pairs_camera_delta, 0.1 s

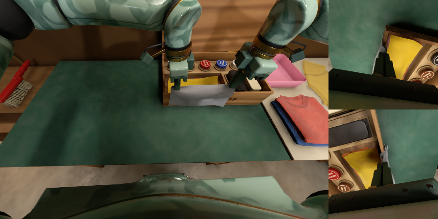R 252 -94 402, -10 51 86, 2 86 -51, 2. L 47 -87 400, 10 50 86, -1 -86 51, 2. Base. Head -3 60. Camera 1197, 0 -50 -87

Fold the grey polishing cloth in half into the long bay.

R: position x=-1 y=-14 z=+15 rotation rx=+0.1 ry=+0.0 rz=-0.1 grip=-2 | L: position x=-2 y=-15 z=+14 rotation rx=+0.1 ry=+0.5 rz=+0.1 grip=-2 | base forward=+0 left=+0 turn_left=+0.0 | head pan=+0.0 tilt=-0.1
